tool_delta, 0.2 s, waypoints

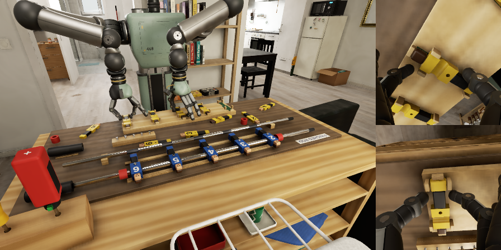R -282 375 793, 3 100 -4, 94 -1 35, 28, tips 0 -23 145, 23 87 141, 0 22 146, -23 87 141. L -37 372 829, 2 100 1, -77 1 64, 70, tips 0 45 145, 23 -85 142, 0 -43 146, -23 -86 141. Base. Camera 424, -1 47 88, 100 2 0

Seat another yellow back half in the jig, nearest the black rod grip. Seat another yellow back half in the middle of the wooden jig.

R499500490501500500530t500485500i500514490m500516500r500513490 L496496475500501491509t500505500i500488491m500496500r500486490 B500500500
